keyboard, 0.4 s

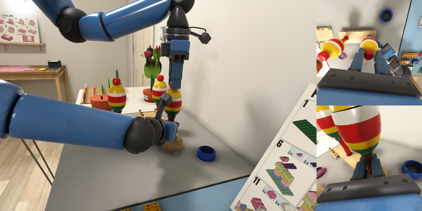R 52 260 528, 40 31 86, 91 0 -42, 18. L 54 116 526, 0 100 0, 11 0 -99, 32. Base. Camera 339, 1 34 94, 100 -4 0

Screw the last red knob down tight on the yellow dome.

R> x18 L> a1 q19
